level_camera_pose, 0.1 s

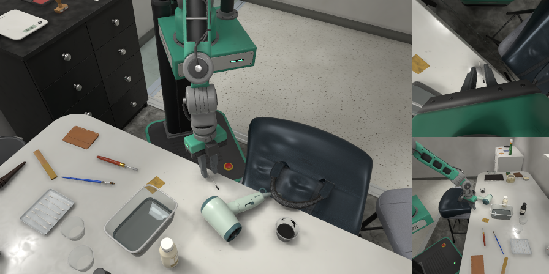R 15 816 579, 9 98 -15, 88 0 48, 22. Camera 838, 1 75 66, 100 -1 0
R504704395509598485588500548022

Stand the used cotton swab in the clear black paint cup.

R503705395509598485588499547022
